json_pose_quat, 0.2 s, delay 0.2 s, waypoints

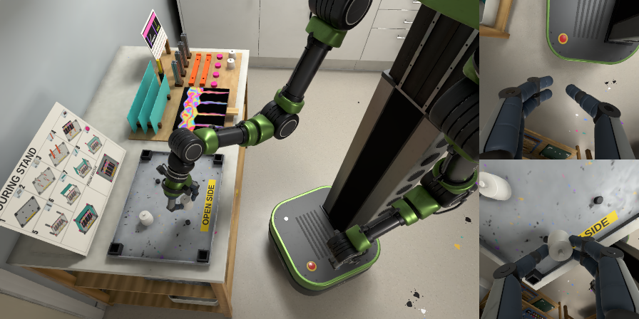R 609 -80 903, -4 -3 -100, -86 -51 6, 26, tips 0 -22 144, 12 22 146, -12 20 147. L 147 224 602, 4 0 -100, -100 0 -4, 20, tips 0 19 145, 12 -18 146, -12 -18 146. Base. Camera 597 399 1748, -20 -54 -82, -93 37 -2
{"right": {"position": [0.609, -0.080, 0.903], "rotation": [0.026, 0.870, -0.493, -0.011], "gripper": 0.026, "thumb": [0.000, -0.022, 0.144], "index": [0.012, 0.022, 0.146], "middle": [-0.012, 0.020, 0.147]}, "left": {"position": [0.147, 0.224, 0.602], "rotation": [0.016, -0.707, 0.707, -0.016], "gripper": 0.020, "thumb": [0.000, 0.019, 0.145], "index": [0.012, -0.018, 0.146], "middle": [-0.012, -0.018, 0.146]}, "base": [0.000, 0.000, 0.000]}

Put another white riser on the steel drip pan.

{"right": {"position": [0.630, -0.046, 0.874], "rotation": [0.024, 0.878, -0.478, -0.008], "gripper": 0.012, "thumb": [0.000, 0.009, 0.129], "index": [0.012, -0.005, 0.135], "middle": [-0.012, -0.007, 0.134]}, "left": {"position": [0.147, 0.223, 0.602], "thumb": [0.000, 0.020, 0.146], "index": [0.012, -0.018, 0.147], "middle": [-0.012, -0.018, 0.147]}, "base": [0.000, 0.000, 0.001]}
